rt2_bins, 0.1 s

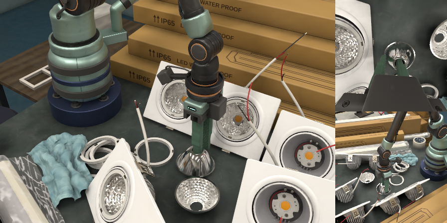R 293 150 32, 3 1 -100, 45 -89 0, 22. Camera 762 -181 581, -69 37 -62, 47 88 0

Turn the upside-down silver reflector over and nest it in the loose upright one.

0 128 128 128 128 128 128 189
